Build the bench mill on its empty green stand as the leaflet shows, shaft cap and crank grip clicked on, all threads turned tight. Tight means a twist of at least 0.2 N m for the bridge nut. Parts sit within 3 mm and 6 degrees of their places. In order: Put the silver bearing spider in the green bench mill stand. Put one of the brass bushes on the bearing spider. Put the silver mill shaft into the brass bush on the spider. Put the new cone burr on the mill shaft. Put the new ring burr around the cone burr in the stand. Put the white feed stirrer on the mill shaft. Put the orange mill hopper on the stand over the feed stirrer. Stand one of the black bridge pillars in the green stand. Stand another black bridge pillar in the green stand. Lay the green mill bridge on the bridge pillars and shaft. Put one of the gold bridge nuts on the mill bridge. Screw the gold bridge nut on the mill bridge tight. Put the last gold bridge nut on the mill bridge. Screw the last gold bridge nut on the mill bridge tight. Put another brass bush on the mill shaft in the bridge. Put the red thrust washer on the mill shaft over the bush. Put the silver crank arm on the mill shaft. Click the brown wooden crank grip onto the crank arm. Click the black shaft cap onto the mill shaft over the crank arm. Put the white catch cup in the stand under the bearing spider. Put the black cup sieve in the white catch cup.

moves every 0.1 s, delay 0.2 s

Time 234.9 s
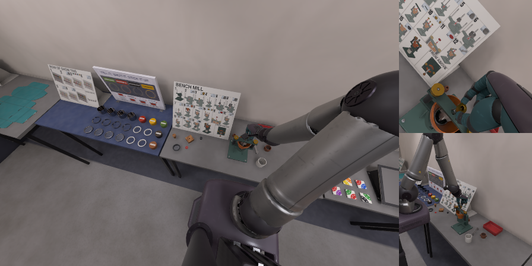C559 R572669345500600501496499600005t515533625i516562626m506544569r490541561l479540555e573537283

R500504499
R500510499500500499500
R501514500499500499500
R501515500
R501513500
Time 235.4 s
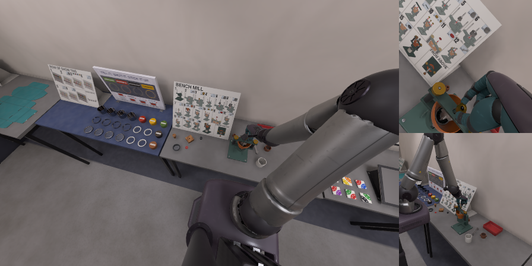C559 R572671345500600501496499600005t515533625i516562626m506544569r490541561l479540555e573538284

R500512499
hold
R500504498
hold
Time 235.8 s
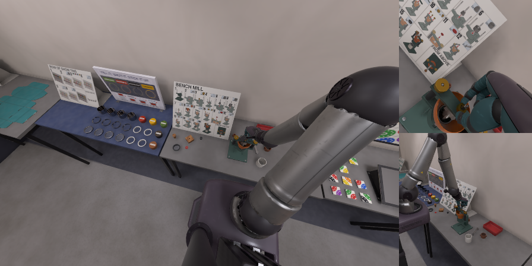C559 R572676345501600500496500600005t515533625i516562626m506544569r490541561l479540555e573540290

hold
hold
Ri500495499
Rt501503499i500498499
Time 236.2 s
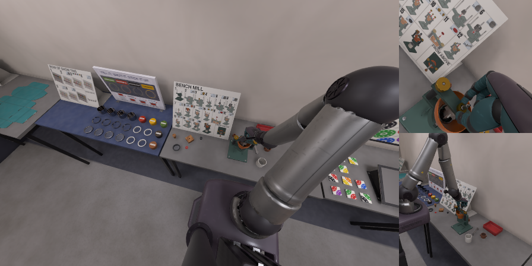C559 R572676345501600500496500600005t515533625i516562626m506544569r490541561l479540555e573541291

Rt500499500i501500500
Rt500497500i500502500
Rt500495500i500504500
Rt500494500i499505500m500500502r500500502l500500501
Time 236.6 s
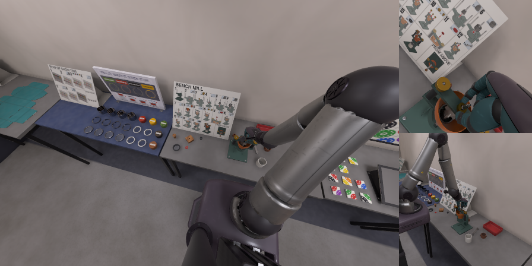C559 R572677345501600500496500600007t515532625i516564626m506544569r490541561l479540555e573541291

Rt500496500i499503500r500499503l500499502
Ri499500500m500500502l501499503
Rt500500499m500500502r500500502
R500496499m500500502r500500502l500500502
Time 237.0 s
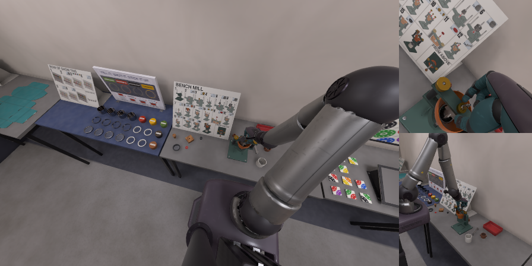C559 R572677345501600500496500600014t515526625i515567626m506544571r490540564l479539558e573541291

R500491499t500501500m500500502r500500502
R500484499m500500502l500500501
R500477499
R501475499
R501476499m500500501
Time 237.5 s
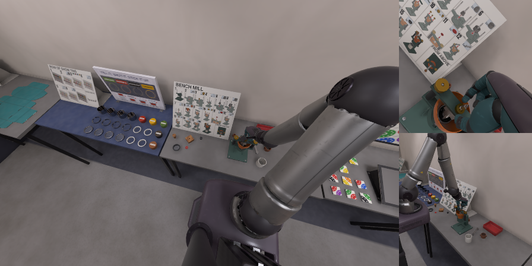C559 R572674345501600500496500600013t515527625i515567626m506544573r490540566l479539559e573540289

R500482499
hold
R500495499
hold
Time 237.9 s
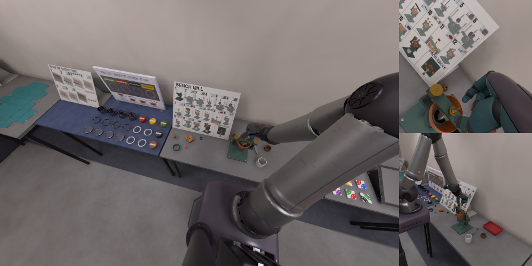C559 R572667345501600500496500600013t515527625i515567626m507544574r490540566l479539559e572536280

hold
hold
Rt500498500i500502500
Rt499489502i499512502
